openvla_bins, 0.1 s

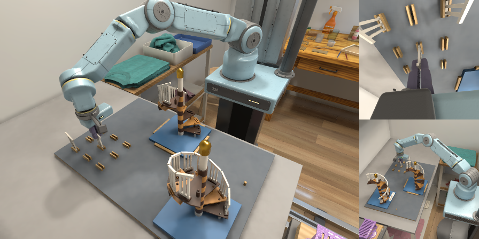R -289 52 701, 1 77 63, 57 -52 63, 3. Base. Camera 566, -1 -77 -64

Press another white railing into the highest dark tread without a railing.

131 121 128 128 128 128 0 128 128 128
